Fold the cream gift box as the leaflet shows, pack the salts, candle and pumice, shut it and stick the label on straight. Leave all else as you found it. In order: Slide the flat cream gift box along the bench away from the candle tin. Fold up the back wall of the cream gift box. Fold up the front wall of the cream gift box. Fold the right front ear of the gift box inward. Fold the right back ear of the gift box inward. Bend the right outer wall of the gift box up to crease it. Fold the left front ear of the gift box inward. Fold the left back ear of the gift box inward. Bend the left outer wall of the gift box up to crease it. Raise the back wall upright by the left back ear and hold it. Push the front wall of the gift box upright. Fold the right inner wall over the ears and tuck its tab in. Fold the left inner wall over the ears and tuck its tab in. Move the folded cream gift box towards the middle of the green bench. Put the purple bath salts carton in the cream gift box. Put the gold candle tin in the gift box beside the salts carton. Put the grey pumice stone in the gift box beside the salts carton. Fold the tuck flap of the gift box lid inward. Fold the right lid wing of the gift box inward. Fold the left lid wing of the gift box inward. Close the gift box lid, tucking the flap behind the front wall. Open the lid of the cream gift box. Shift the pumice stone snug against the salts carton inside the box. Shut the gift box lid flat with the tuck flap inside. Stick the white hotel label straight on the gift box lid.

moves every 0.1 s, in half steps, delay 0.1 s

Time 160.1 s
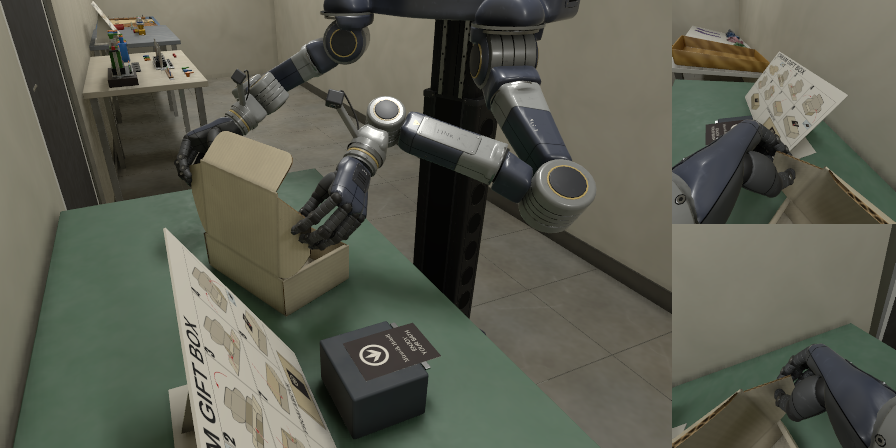C528 R430593471484563424402501522009t515538622i521559624m504564625r487568622l472562610e443582574 L484593417425563479472499596012t515467624i521444626m504437626r487431622l472445610e579586423

R544500495500530500500t501504499m500495498l500499500e503516416 L485500553499500502500t502483495i499510496m500507498r501504499l500499500e454506506
R549500489t501505499i500498500m500495499r501496499e504512432 L479500552500508500500t503476491i499513494m500509497r501505498l500499500e464502506
R548498486500502500500t502507498i500498500m500494499r500496499l500499500e504506456 L479502543502510501500t503483493m500508497r501506498e472502505
R547498477498492499500t501506498i500495499m500494498l500499500e503504464 L482502529502510501500i499515493m501510496l500501500
R541500472498490499500t501506498i499492498m500496499r500498499l500498500e503504469 L492500514t504487495r500503499
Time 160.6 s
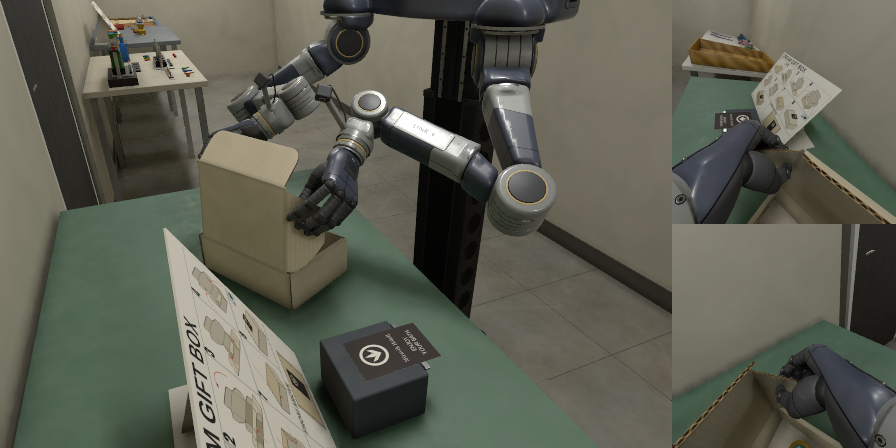C528 R440593469472563428407500537002t517544620i521561625m504560624r487564621l472561610e443584558 L480593428425563479473499596000t514457621i521447625m504440625r488432621l472445609e571587424

R527500479500492500500t500507497i499489496m500497499r500498499e500500480 Ll500501500
R516502489t498509496i500484495 Lr500502500
Ri500481494m500496499
Rt498510496
hold
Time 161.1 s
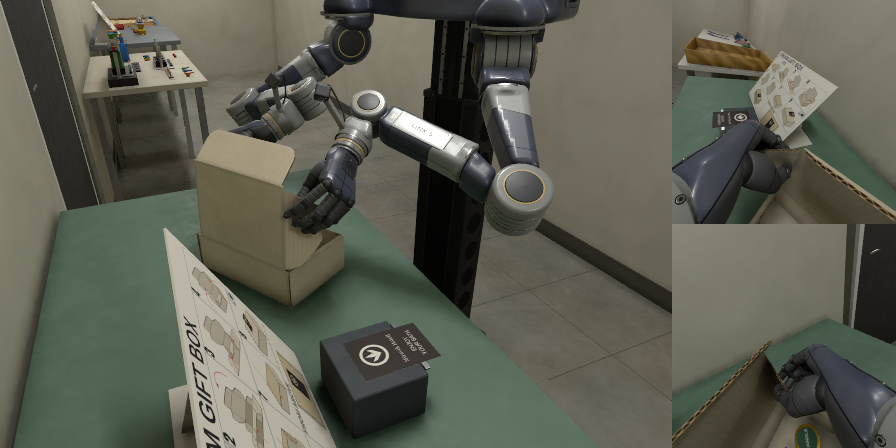C528 R443592467473563427406500535004t518544621i521566626m504559624r487562620l472559610e444584556 L480593428425563480473500596000t514457621i523448625m505441625r487433621l472446609e571586424

R508502497t497511495i500480493m501496498 L494498504
R501502507498492499500 L493500497498508504500
R493500516497490501500m501495498 L491500490498516504500t505487494r500503499
R488500523497488501500i499482494 L489498484499522502500
R486500522497488501500e497492556 L486498478499522502500
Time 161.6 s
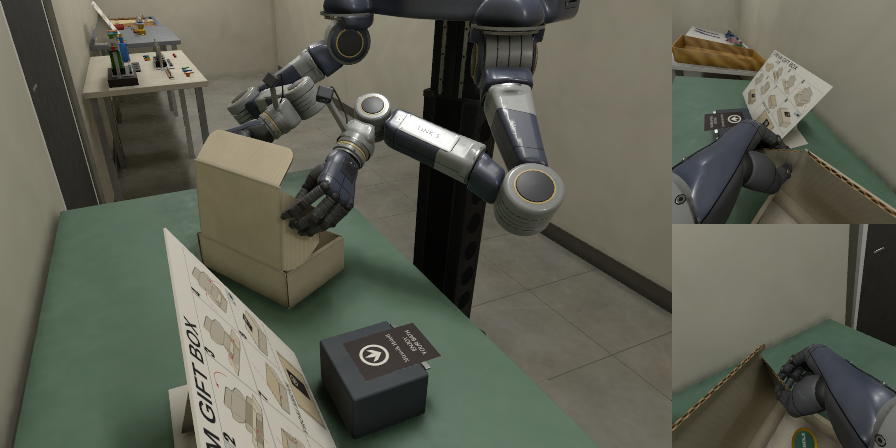C528 R441592469475562426405500532001t517544621i521563625m504558624r487562620l472559610e444585560 L479593426423562485481500598000t514458622i523448624m505441625r487433621l472446609e575586423

R484500521500490500500t498511495l500498500 L483498475499522502500
R483498519500490500500 L484498477500522500500e534478489
R485498515500492500500t499504498i500491497m500497499 L487498481500518500500t506484494m500507497
R486500511500494500500m500496499 L491496485502514501500t504489496i498509496m500505498r500501500
R492500507t499505498i500493498 L497496492t501497499i499503499m500501500
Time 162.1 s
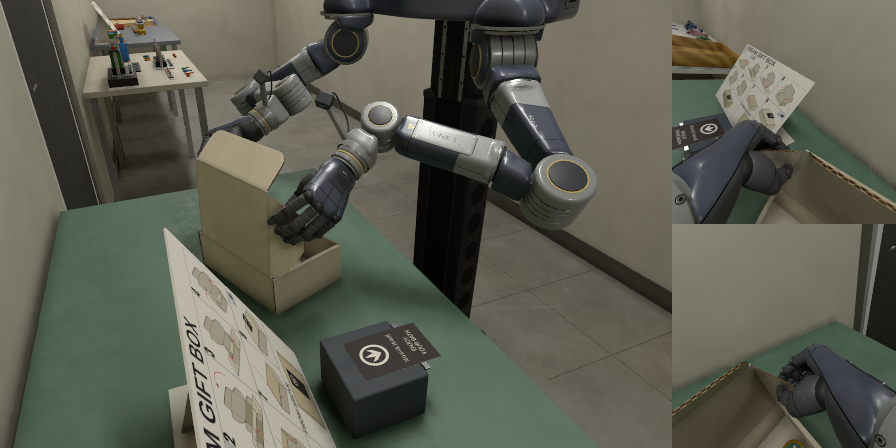C528 R437592473481561423403500524000t515544621i520558624m504558624r487562620l472557610e443583573 L474593421421562500501500600000t515459622i523449624m505442625r487434621l472446609e584582421

Lt500501500i500499500m500499500r500499500l500499500
Rt500507498i500495499 Lt500502500i500498500m500498500r500498500l500497500
Lt501503500i501496500m500497500r500496500l500496500
Rm500495498l500499500 Lt501504500i501494500m500496500r500496500l500494500
Rt500508497i500494498 Lt501509501i500489501m500494500r500494500l500492500
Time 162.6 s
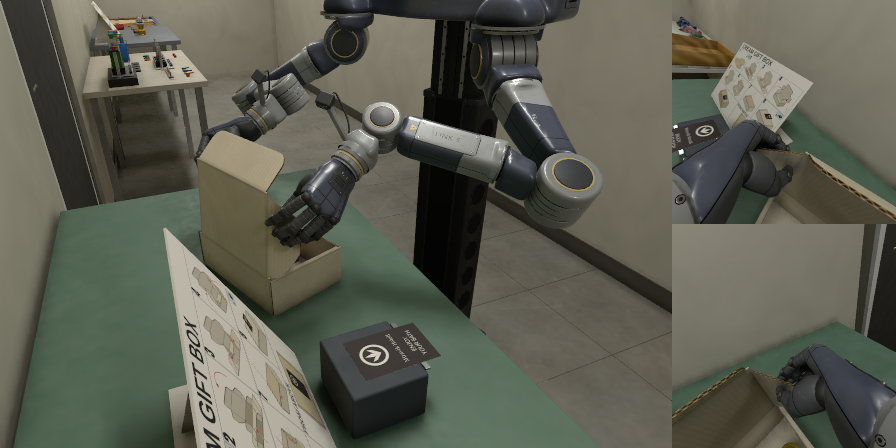C528 R436592474482562423403500523000t515544621i521557625m504558625r487562620l472557610e444582576 L474593420421562502502500600006t514463622i523446624m504439625r487430622l473443609e586581420

Rm500494498 Lt500507502i499491501m500496500r500494500l500492500
Lt500505502i498494501r500497500l500493500
Lt500503501i498497500r500502500
L505500498500502500500r500505500
L517498490498504499500r500506500l500499500
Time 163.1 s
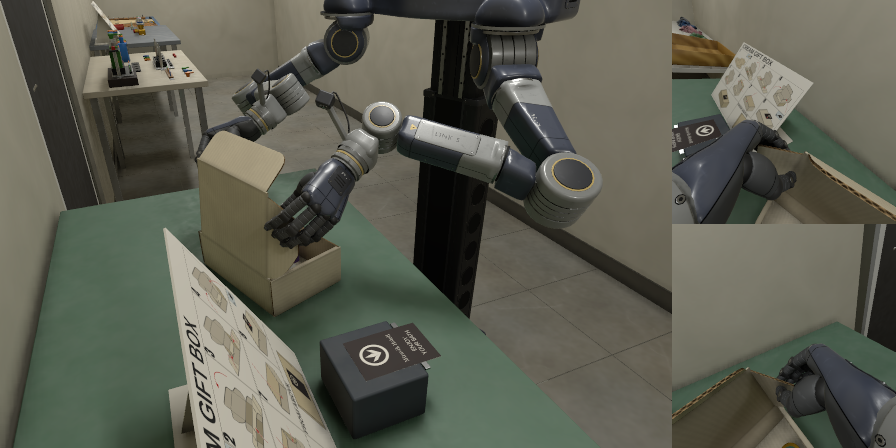C528 R436592474482562423403500523000t515544621i521557625m504558625r487562620l472556609e444582576 L474593420421562502503500600022t514472624i521435625m504434625r487427622l473433609e586581420

Rt501510496i499493498m500494497l500499500 L528498482498506499500r500506500e546490501
Rt501509497i499494498 L534498478500508500500e554486502
Rt501510496 L531498479r500505499l500498500e551488503
Rt502513495i500493497m501493497 L518498488r500502499
Rt502515494i500491497 L505498498500502500500
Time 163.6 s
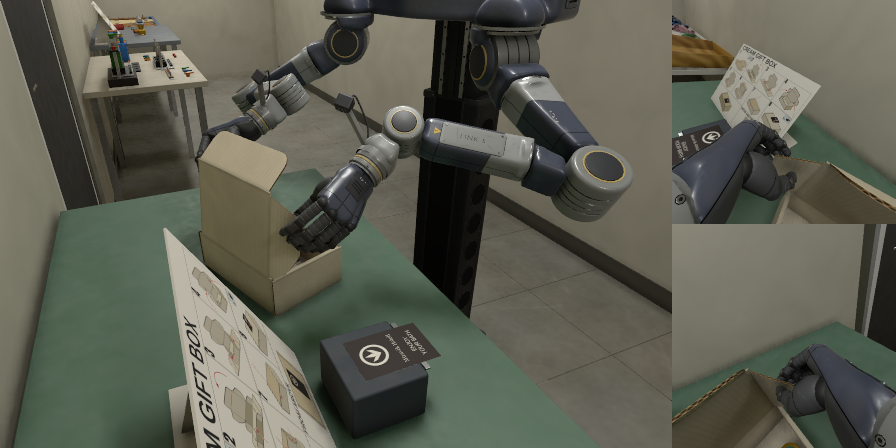C528 R436592474482562423403500523000t515544621i521557625m504558625r487562620l472555609e444582576 L481592415422562506507500600023t514472624i521434625m504434625r488433621l472431609e597579421

Rt502509497i500494498m500494497 Lr500501500
Rt501508497 L502500501
Rt501511495i499493497m500493496 Lr500500501
Rt503518491i499489496m501491496r500499500
Rt504526485i499485493m501488494r500498500
